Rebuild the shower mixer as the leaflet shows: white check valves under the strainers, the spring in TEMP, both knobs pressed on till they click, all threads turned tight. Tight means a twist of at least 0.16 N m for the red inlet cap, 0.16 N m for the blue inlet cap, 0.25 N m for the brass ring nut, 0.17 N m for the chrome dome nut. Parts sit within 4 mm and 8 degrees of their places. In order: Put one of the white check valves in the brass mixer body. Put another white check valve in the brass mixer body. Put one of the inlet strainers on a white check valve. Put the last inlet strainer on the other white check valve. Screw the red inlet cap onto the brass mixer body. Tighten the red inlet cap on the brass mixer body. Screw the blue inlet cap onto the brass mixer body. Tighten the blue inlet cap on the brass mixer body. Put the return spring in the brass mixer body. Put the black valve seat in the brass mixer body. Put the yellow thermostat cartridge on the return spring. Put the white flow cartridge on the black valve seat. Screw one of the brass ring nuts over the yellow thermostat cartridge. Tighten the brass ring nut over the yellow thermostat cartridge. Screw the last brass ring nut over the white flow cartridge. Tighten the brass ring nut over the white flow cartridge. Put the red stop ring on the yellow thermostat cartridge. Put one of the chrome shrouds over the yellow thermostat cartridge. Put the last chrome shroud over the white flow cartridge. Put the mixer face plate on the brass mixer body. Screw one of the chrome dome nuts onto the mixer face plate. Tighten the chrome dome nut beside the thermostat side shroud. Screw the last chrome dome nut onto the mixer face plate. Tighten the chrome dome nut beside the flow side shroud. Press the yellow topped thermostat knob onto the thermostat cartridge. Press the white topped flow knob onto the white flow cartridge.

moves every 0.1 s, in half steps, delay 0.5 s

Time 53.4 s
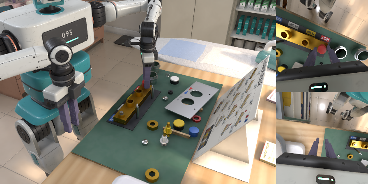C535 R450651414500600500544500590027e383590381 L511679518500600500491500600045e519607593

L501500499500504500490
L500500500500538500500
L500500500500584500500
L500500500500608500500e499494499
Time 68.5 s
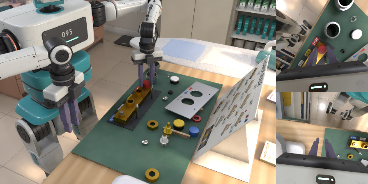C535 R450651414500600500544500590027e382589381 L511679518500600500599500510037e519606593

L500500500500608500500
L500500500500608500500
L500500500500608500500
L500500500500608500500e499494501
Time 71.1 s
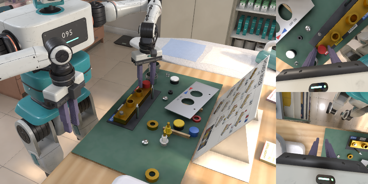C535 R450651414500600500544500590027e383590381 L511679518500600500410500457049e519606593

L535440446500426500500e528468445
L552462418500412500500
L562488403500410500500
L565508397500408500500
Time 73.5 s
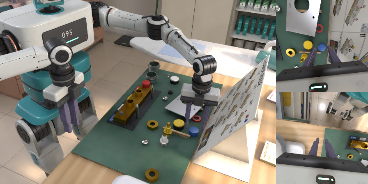C535 R450651414500600500544500590027e383590381 L557680448500600500596500473049e521607514

L500518500
L500520500
L500514500
hold
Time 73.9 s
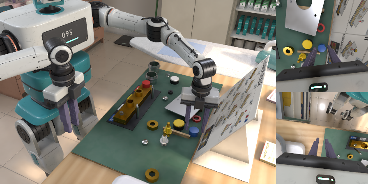C535 R450651414500600500544500590027e383590381 L556684447500600500598500481049e521609513

hold
L500498500500500500460
L500500500500500500460
L500500500500500500460
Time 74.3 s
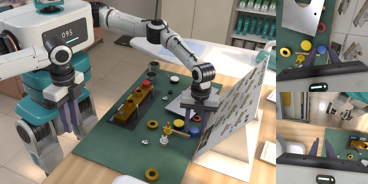C535 R450651414500600500544500590027e383590381 L556688447500600500598500481049e521611513

hold
L500500500500500500460
L500500500500500500490
L500500500500500500490
L500500500500500500490
hold
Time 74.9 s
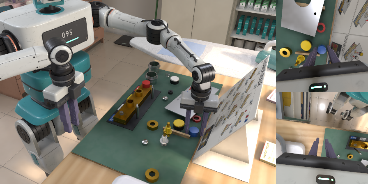C535 R450651414500600500544500590027e383590381 L556687447500600500598500481037e521611513

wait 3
L499480499
L494456500500494500500
L472434507500462500500e516458530
L443426516501428501500e523450547
L421434523501416501500e522452554
L408450525500416503500e517458550
L398470527500414503500
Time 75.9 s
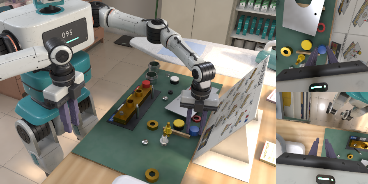C535 R450651414500600500544500590027e383590381 L556683447500600500599500483037e521609514

L391482529500412503500
L386488529500410503500
L384488528502410504500e501478517
L384490528502412504500e496472504
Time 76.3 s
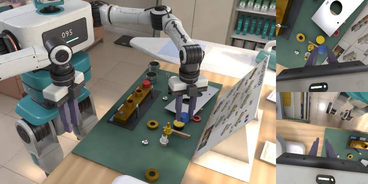C535 R450651414500600500544500590027e383590381 L540669451501600499592499540037e526598525

L386496529500412503500e494476498
L388508529500410503500e492480491
L398520527500410503500
L420540520500412503500
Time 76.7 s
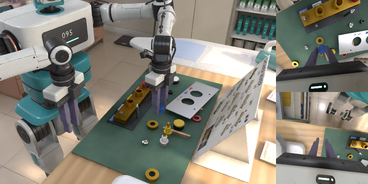C535 R450651414500600500544500590027e383590381 L516665457501600499547500588037e527593532

L447552512500416503500
L473540506500444503500
hold
hold
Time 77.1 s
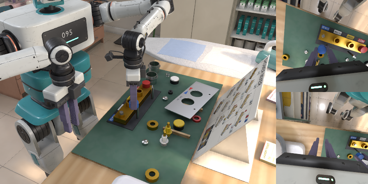C535 R450651414500600500544500590027e383590381 L493667464501600500481501598037e526588530

hold
L500508500
L500516500
L500518500
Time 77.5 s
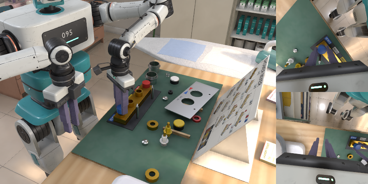C535 R450651414500600500544500590027e383590381 L485675465500600500443500582037e525590527

L499516499
L499510499
L500504500
hold
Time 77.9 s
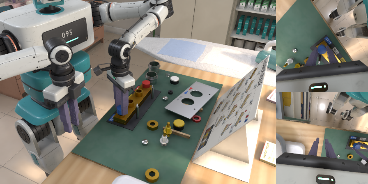C535 R450651414500600500544500590027e383590381 L485676465500600500444500583037e525591527

hold
L500502500500548500500e499498499
L500502500500596500500
L500502500500614500500
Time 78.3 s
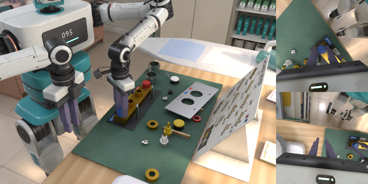C535 R450651414500600500544500590027e383590381 L485678465500600500444500583037e525593526

L500502500500616500500e501508499
L500502500500618500500
L500502500500618500500
L500502500500616500500e501508501
L500502500500614500500
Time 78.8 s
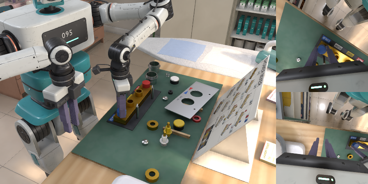C535 R450651414500600500544500590027e383590381 L485678465500600500497500600037e526594526

L500502500500614500500
L500502500500616500500e501502501
L500502500500616500500
L500502500500616500500
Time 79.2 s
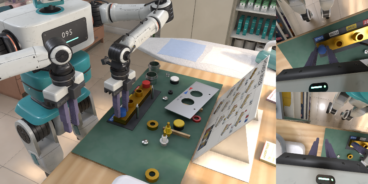C535 R450651414500600500544500590027e383590381 L485678465500600500576500565037e526595527

L500502500500616500500
L499502499500616500500e501502501
L499502499500616500500
L499502499500616500500
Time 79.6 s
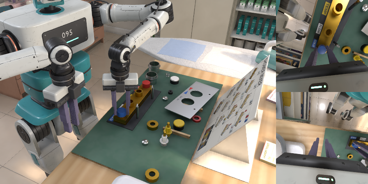C535 R450651414500600500544500590027e383590381 L485678465500600500599500484037e526596527

L499502499500616500500
L499502499500616500500e501502501
L499502499500614500500
L499502499500614500500
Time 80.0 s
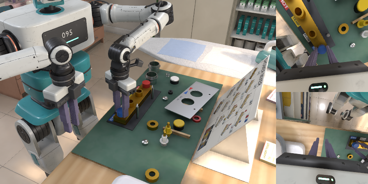C535 R450651414500600500544500590027e383590381 L486678465500600500550500413037e526598527

L499502499500616500500e501506501
L499502499500616500500
L499502499500616500500e500502500
L499502499500616500500
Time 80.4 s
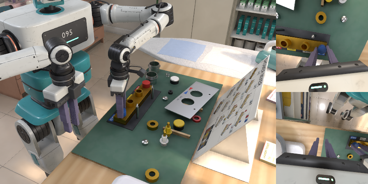C535 R450651414500600500544500590027e383590381 L486679465500600500466500406037e527599527

L499502499500616500500
L499502499500608500500e501502501
L500502500500566500500
L500502500500524500500
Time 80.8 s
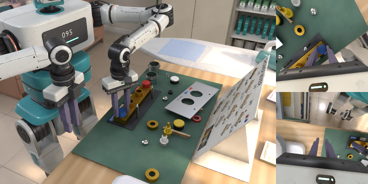C535 R450651414500600500544500590027e383590381 L485679465500600500406500467037e527600527

hold
hold
L500502500500498500510
L500502500500498500508
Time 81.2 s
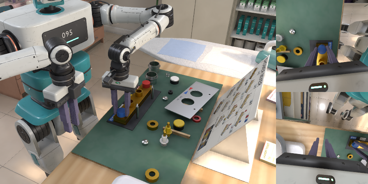C535 R450651414500600500544500590027e383590381 L485679465500600500407500537037e527600527

hold
hold
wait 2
L500500500500492500500
L500498500500452500500
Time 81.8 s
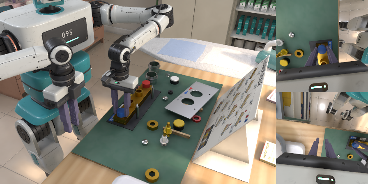C535 R450651414500600500544500590027e383590381 L485679465500600500408500539038e527601527

L500498500500410500500
L500500500500392500500e499492499
L500500500500388500500
L500500500500386500500
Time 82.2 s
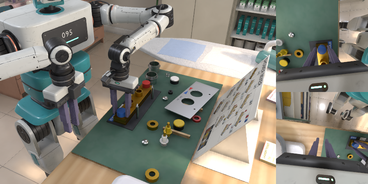C535 R450651414500600500544500590027e383590381 L485679465500600500407500537045e527601527

L500500500500386500500e500496500
L500500500500388500500
L501498499500388500500
L500500500500388500500e499492499
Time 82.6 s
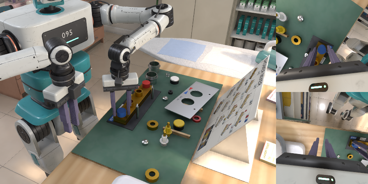C535 R450651414500600500544500590027e383590381 L485679465500600500407500463045e527600527

L500500500500388500500
L500500500500388500500
L500500500500388500500e499494499
L500500500500388500500
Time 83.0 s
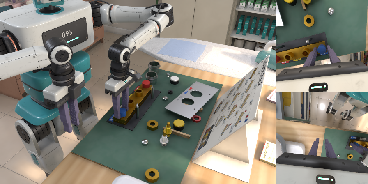C535 R450651414500600500544500590027e383590381 L485679465500600500467500406045e527600527

L500500500500386500500
L500500500501386501500e499492499
L500500500501388501500
L500498500500388500500
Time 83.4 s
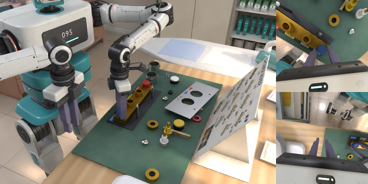C535 R450651414500600500544500590027e383590381 L485679465500600500550500413045e527598527

L500500500500388500500
L500500500500388500500e499490499
L500500500500388500500
L500500500500388500500
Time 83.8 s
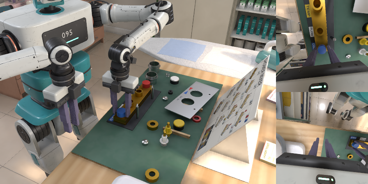C535 R450651414500600500544500590027e383590381 L485679465500600500598500481045e526597526

L500500500500396500500e497492497
L500500500500434500500
hold
L499500501
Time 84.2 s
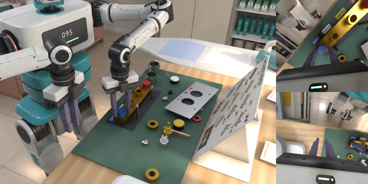C535 R450651414500600500544500590027e383590381 L486679465500600500579500562045e526595526

hold
hold
hold
L500500500500500500460
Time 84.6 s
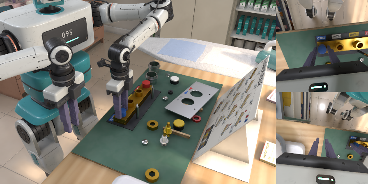C535 R450651414500600500544500590027e383590381 L485679465500600500539500592045e526594526

L500500500500500500460
L500500500500500500460
hold
L500500500500500500490
L500500500500500500490
L500500500500526500490
L500500500500570500500
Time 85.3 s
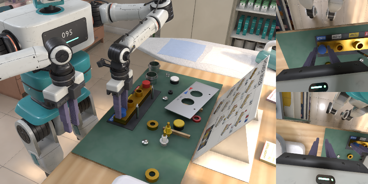C535 R450651414500600500544500590027e383590381 L485679465500600500539500592037e526594526

L500500500500602500500
L500500500500612500500e500504500
L500500500500612500500
L500500500500612500500
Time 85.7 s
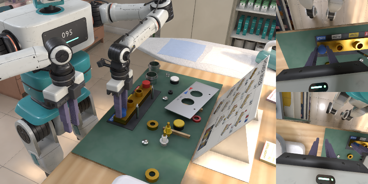C535 R450651414500600500544500590027e383590381 L485679465500600500541500591037e526594526

L500500500500614500500e501504501
L499500499500614500500
L499500499500612500500
L499500499500612500500e501504501
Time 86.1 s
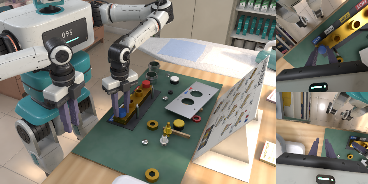C535 R450651414500600500544500590027e383590381 L485679465500600500593500538037e526596527

L499500499500612500500
L499500499500614500500
L499500499500614500500e501504501
L499500499500612500500
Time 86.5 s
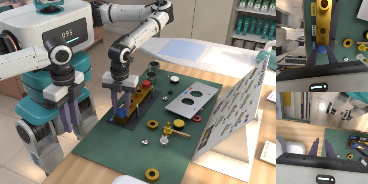C535 R450651414500600500544500590027e383590381 L485679465500600500589500455037e527598527

L500500500500612500500
L500500500500614500500e500502500
L500500500500614500500
L499500499500612500500
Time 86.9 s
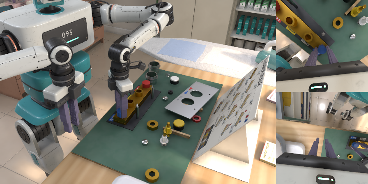C535 R450651414500600500544500590027e383590381 L486679465500600500534500406037e527599527

L500500500500612500500e500502500
L500500500500612500500
L500500500500612500500
L500500500500614500500e500500500
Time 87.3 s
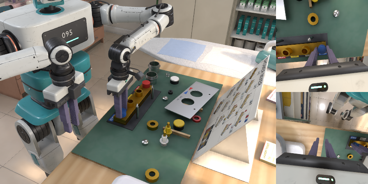C535 R450651414500600500544500590027e383590381 L486679465500600500442500419037e527600527

L500500500500588500500
L500500500500542500500
hold
hold
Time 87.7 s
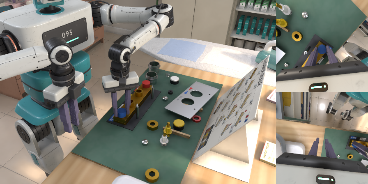C535 R450651414500600500544500590027e383590381 L485679465500600500401500490037e527601527

L500500500500500500510
L500500500500500500508
hold
hold
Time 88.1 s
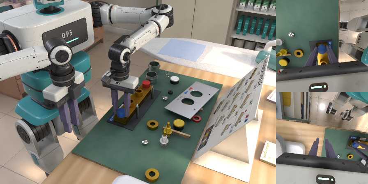C535 R450651414500600500544500590027e383590381 L485679465500600500408500540037e527601527

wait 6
L500500500500492500500
L500500500500452500500
L500500500500410500500
L500500500500392500500e500496500
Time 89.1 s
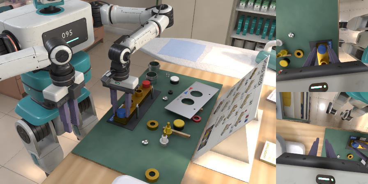C535 R450651414500600500544500590027e383590381 L485679465500600500408500540045e527601527

L500500500500388500500
L500500500500386500500e499492499
L500500500500388500500
L500500500500388500500
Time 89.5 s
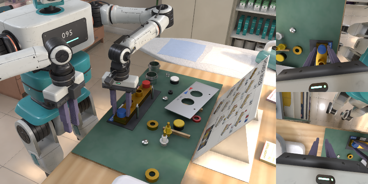C535 R450651414500600500544500590027e383590381 L485679465500600500400500506045e527601527

L500500500500388500500e499494499
L500500500501388499500
L500498500501388499500
L500500500500386500500e499494499
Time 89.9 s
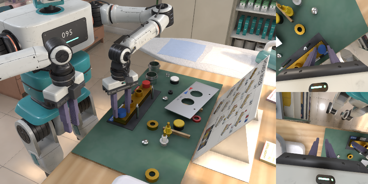C535 R450651414500600500544500590027e383590381 L485679465500600500423500436045e527600527

L500500500500386500500
L500500500500388500500
L500500500500388500500e499494499
L500500500500388500500
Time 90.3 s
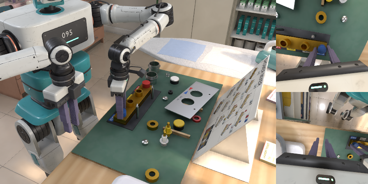C535 R450651414500600500544500590027e383590381 L485679465500600500508500400045e527599527

L499500499500388500500
L499500499500388500500e500492500
L500500500500388500500
L500500500500388500500
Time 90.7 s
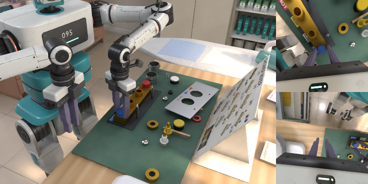C535 R450651414500600500544500590027e383590381 L486679465500600500581500441045e526598527

L499500501500388500500e500490503
L500500500499386501500
L500500500499394501500
L500500500500436500500
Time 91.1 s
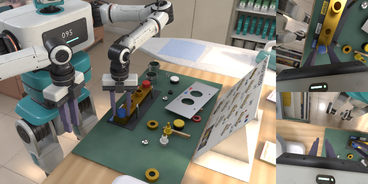C535 R450651414500600500544500590027e383590381 L485679465500600500597500523045e526596526

L500500500500478500500
hold
hold
L500500500500502500460
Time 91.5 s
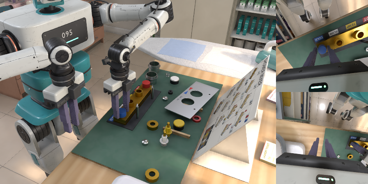C535 R450651414500600500544500590027e383590381 L485679465500600500548500588045e526595526

L500500500500500500460
L500500500500500500460
hold
L500500500500500500461
